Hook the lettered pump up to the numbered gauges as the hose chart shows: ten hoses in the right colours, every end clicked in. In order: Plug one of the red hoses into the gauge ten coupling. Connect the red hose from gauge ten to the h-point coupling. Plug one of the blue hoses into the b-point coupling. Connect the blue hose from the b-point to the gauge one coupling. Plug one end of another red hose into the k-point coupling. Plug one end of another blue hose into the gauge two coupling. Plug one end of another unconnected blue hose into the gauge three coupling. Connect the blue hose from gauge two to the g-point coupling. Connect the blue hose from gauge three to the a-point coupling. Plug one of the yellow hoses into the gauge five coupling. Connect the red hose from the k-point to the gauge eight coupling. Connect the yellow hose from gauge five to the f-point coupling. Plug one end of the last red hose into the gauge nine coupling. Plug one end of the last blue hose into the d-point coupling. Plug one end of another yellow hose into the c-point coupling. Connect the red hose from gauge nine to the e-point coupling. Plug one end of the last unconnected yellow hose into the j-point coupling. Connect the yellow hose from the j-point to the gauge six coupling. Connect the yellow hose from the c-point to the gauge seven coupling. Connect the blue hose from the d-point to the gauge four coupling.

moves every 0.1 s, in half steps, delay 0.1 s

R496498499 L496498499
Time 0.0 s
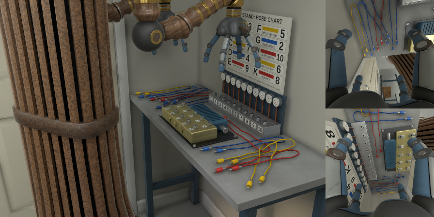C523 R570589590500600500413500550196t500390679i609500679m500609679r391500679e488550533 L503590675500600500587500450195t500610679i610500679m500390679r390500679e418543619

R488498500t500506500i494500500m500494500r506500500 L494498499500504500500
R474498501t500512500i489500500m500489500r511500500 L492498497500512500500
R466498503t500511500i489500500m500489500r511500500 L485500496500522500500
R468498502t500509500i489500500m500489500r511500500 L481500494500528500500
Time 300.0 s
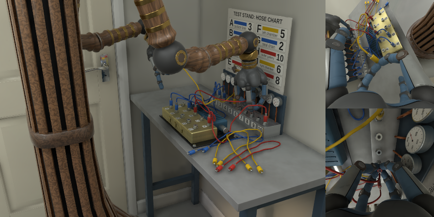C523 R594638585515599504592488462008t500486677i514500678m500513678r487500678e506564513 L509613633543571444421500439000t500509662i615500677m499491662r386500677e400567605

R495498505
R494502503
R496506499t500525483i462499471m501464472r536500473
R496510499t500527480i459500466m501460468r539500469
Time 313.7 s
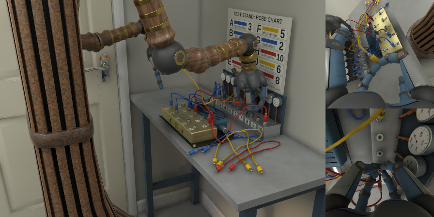C523 R593639585515599504592488462008t500487677i514500678m500514678r487500678e505564514 L509613633543570444421500439000t500509662i615500677m500491662r385500677e400567605

hold
R500520498
R500520498 Lm501511491
hold
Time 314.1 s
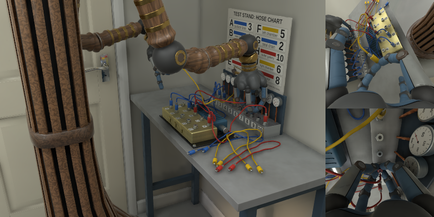C523 R594640585514599504592488462008t500487677i514500678m500514678r487500678e505564514 L509613633543571444421500439000t500509662i615500677m500491662r385500677e400567605

hold
R500510498
R500504498
R500500498
R500496498
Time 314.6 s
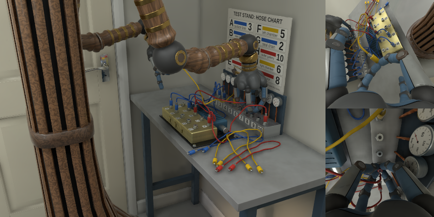C523 R594640585514599504592488462008t500487677i514500678m500514678r487500678e505564514 L509613633543571444421500439000t500509662i615500677m500491662r385500677e400567605

R500494498
hold
hold
R500496498t500514492i477500486m500478486r522500486 L505490489
R500498498t500501500i499500500m500499500r501500500 L510480483
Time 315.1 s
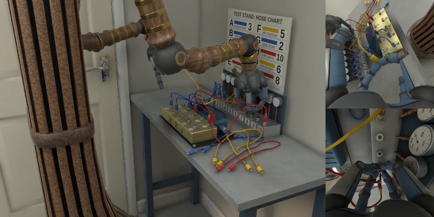C523 R594640585514599504592488462008t500487677i514500678m500514678r487500678e505565514 L509613633543571444421500439000t500509662i615500677m500491662r385500677e399567605

Rt500499500i501500500m500501500r499500500 L512478482
Rt500499499i501500499m500501499r499500499 L510482485
R500490498t500498499i501500499m500501499r499500499 L507490491
R498472498t500498499i502500499m500502499r498500499
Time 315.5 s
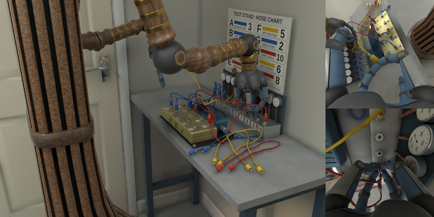C523 R594640585514599504592488462013t500484678i517500679m500516679r485500678e505565514 L512609630543571444421500439000t500509662i615500677m500491662r385500677e400567605

R494452499t500491500i510500499m500509500r490500500e505500493 L498498498
R490440497t500484501i515500500m500515501r483500501
R483424496t500483502i517500501m500517501r482500501
R475414497500496500500t500489501 L498500498
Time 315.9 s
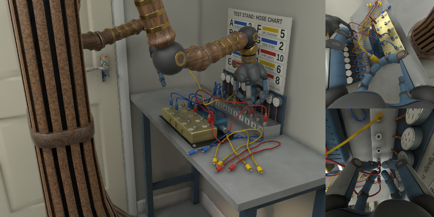C523 R593630585515599504592488462028t500475678i524500678m500523678r477500678e505565512 L512609629543571444421500439000t500509662i615500677m500491662r385500677e400567605

R456420506506488499500
R435430515510482499500
R422440521512476498500
R415448526514472498500
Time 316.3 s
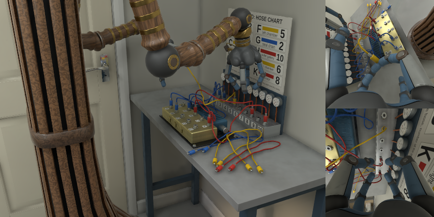C523 R584613587516598510594488469051t500465679i535500679m500535679r465500679e498567511 L512609629543570444421500439000t500509662i615500677m500491662r385500677e400567605

R411450528514470498500
R411452528516470498500
R415454526516470498500
R420456523516468498500
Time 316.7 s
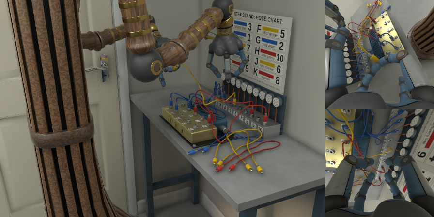C523 R565601594515596524599487489051t500464679i536500679m500535679r464500679e485569508 L512609629543570444421500439000t500509662i615500677m500491662r385500677e400567605

R432464519516468498500
R444472516518468498500
R457476512518468498500
R465480509518468498500
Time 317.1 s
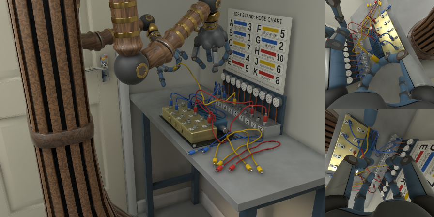C523 R550593599510591539598484511051t500464679i536500679m500535679r464500679e474570506 L512609629543570444421500439000t500509662i615500677m500491662r385500677e400567605

R471484506518468498500
R476486503518470496500
R480488503518470496500
R482490502516468498500
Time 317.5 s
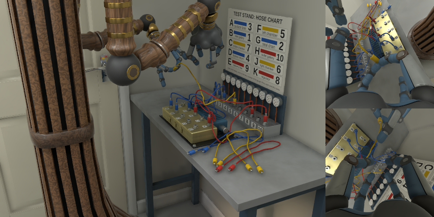C523 R543589602502585552592478532051t500464679i536500679m500535679r464500679e469570504 L512609629543571444421500439000t500509662i615500677m500491662r385500677e400567605

R484492502516468498500
R484492502518470498500
R484490502518470498500
R484490502518468496500
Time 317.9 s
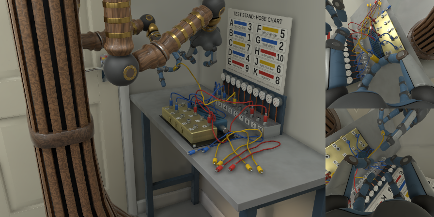C523 R540586603490578562582471550051t500464679i536500679m500535679r464500679e468570503 L512609629543571444421500439000t500509662i615500677m500491662r385500677e400567605

R484490502518468496500
R484490502516470498500
R484492504516470498500
R484492504518468498500
